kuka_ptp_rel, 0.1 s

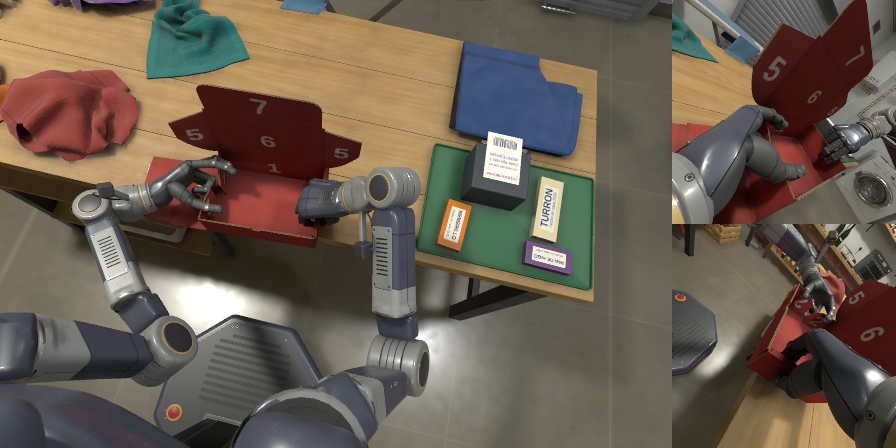R joints 43 38 -52 92 70 -100 -68, 432 -136 828, 4 4 -100, -7 100 4, 5, tips 17 35 124, 23 55 123, 6 54 123, -10 43 53, -22 42 51. L joints -67 30 111 95 55 -98 -16, 438 61 855, -3 -98 -17, -100 5 -6, 68, tips 23 -8 125, 24 -90 126, 12 -93 125, -10 -40 65, -22 -40 58. Torso joints 517. Base. Camera 165 -202 1610, 33 3 -95, 23 -97 5

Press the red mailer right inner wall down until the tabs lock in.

R: PTP_REL {A1 -0.82, A2 1.16, A3 -0.08, A4 1.06, A5 -0.57, A6 -0.82, A7 2.02}
R: GRIP(0.0)
R: SET_thumb({thumb_x 0.9, thumb_y 5.9, thumb_z -4.6})
R: SET_index({index_x -0.5, index_y -3.0, index_z -1.5})
R: SET_middle({middle_x -0.1, middle_y -2.8, middle_z -2.0})
L: PTP_REL {A1 -0.03, A2 -0.02, A3 0.11, A4 0.04, A5 0.07, A6 -0.08, A7 -0.02}
L: GRIP(71.0)
